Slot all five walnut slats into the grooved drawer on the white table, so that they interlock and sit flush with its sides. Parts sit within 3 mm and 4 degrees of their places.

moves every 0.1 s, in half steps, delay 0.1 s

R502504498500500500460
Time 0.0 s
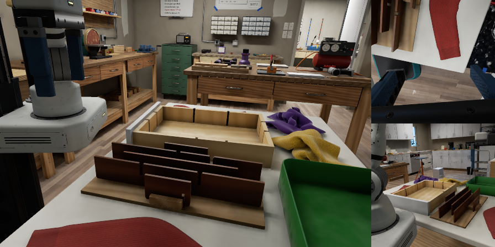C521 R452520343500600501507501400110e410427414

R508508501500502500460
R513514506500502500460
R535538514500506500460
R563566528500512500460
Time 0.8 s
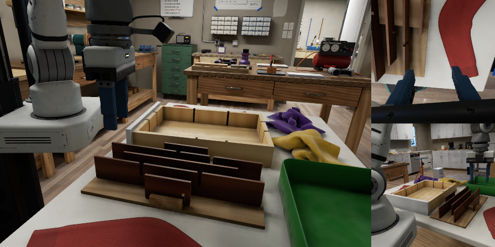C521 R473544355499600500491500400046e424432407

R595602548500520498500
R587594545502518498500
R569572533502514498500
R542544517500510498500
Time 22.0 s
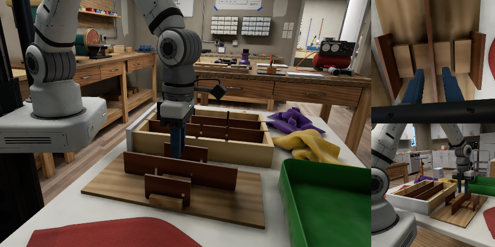C521 R496565374500600501476501403027e443440407

R502522498
R502540498
R502552498
R502552498500500502473
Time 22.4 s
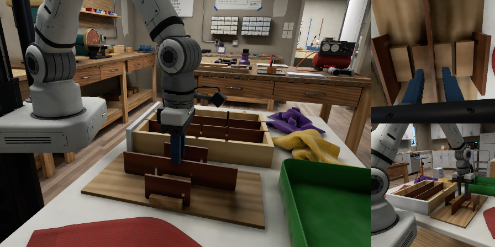C521 R496571374500600500476500403027e447443405

R502540498
R502524498
hold
hold
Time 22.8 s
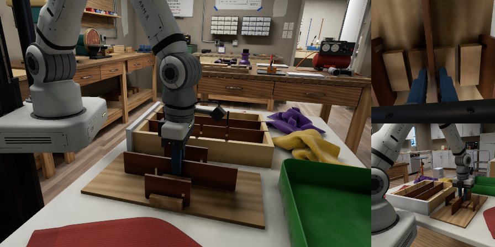C521 R496576374499600500476500403008e450445403

hold
R502504498
hold
hold
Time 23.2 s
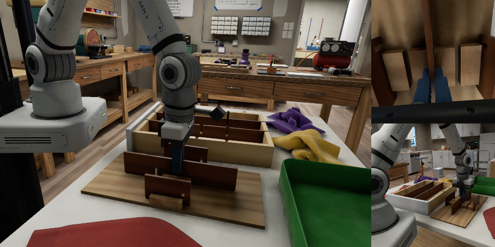C521 R496576374499600500476500403006e450445403

R502492498
R502472498
R502436498
R504404500500502500500
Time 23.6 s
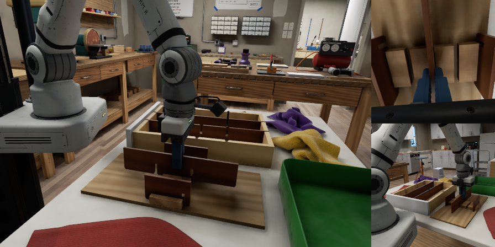C521 R496569374499600500476500403005e446442405

R514400516500512500500
R526418535502526500500
R546456566502546500500
R562484590500562500500
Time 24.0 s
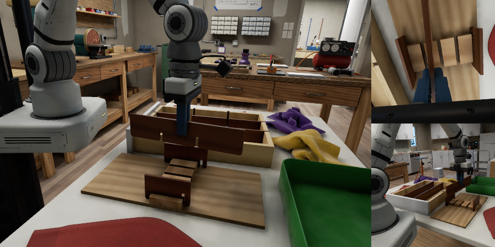C521 R501552382499600500457500410005e439435414

R568500603500570500500
R570504607502574498500
R572504607502576498500
R571506609502576498500
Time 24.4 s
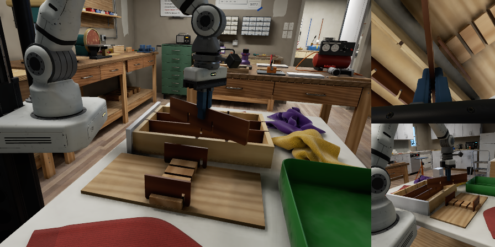C521 R515551405499600500417499444005e445437423

R571512609502574500500
R570518607502574500500
R567526599502570498500
R558528588502560498500
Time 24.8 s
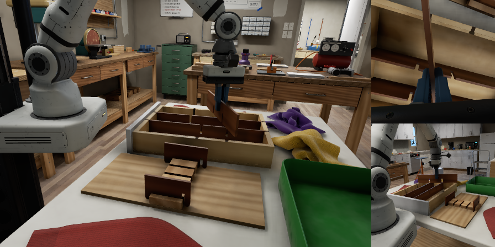C521 R529554428499600500400499495005e455442432

R541522559502542500500
R522516531500524500500
R511508511
hold
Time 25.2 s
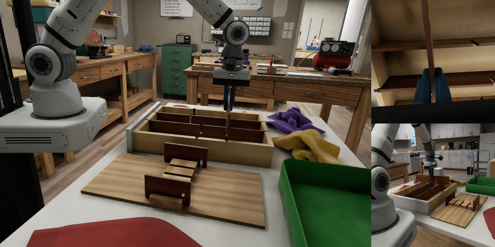C521 R535557437499600500401499516005e460445436

hold
R500504496
R502504496
R506510499502504500500
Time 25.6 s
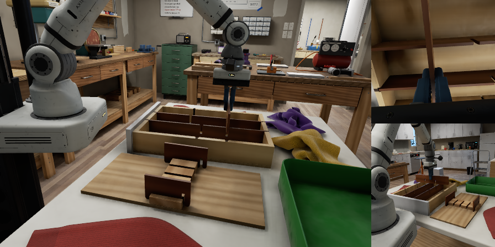C521 R535557437499600500401499516005e460445436

R510518501502506500500
R508522501
R504522500
R500522498
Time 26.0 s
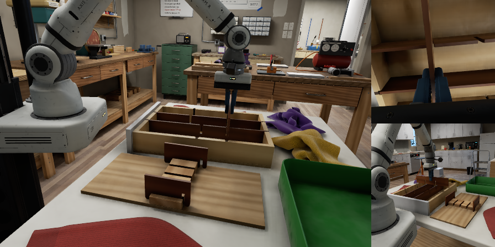C521 R536560438499600501402499519005e462447436

R500522498
R502526498
R502532498
R500536498
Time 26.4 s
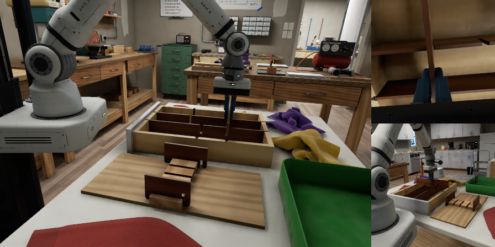C521 R536565438499600501402499519005e465449436

R500536498
R500536498
R502534498
R502532498
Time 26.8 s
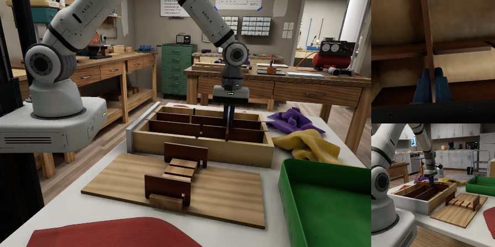C521 R536573438499600501402499519005e468453436

R502526498
R500520498
R500514498
R502508498
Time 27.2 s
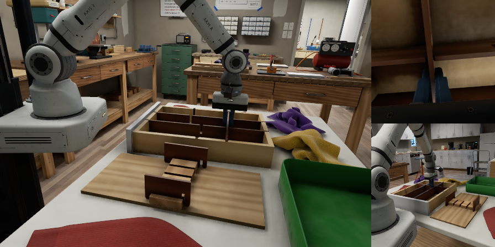C521 R536577438499600500402499519006e470454436

R502506498500500500500
hold
hold
R502504498
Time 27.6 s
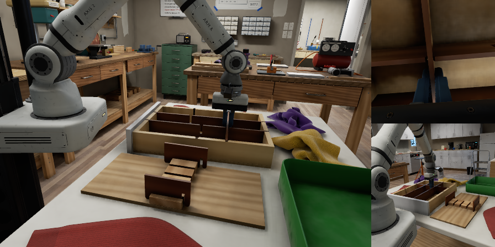C521 R536577438499600500402499519006e470454436

hold
hold
hold
R502504498500500500521
